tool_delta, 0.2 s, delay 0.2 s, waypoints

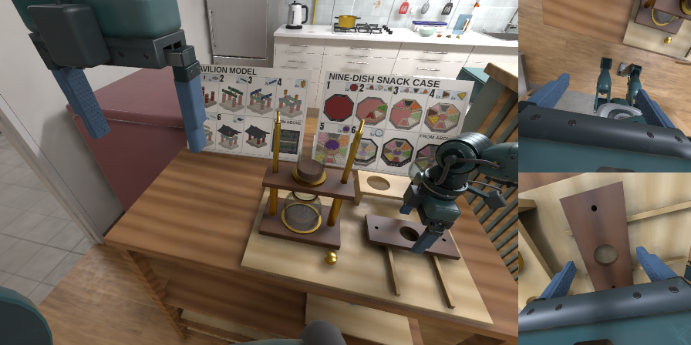R 349 437 326, 0 100 0, -23 0 -97, 100. L -123 126 219, 0 100 0, 97 0 -23, 110. Base. Camera 492, 0 64 77, 100 0 0

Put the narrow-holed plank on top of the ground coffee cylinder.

R500500515500500499500 L500500500 B500500500
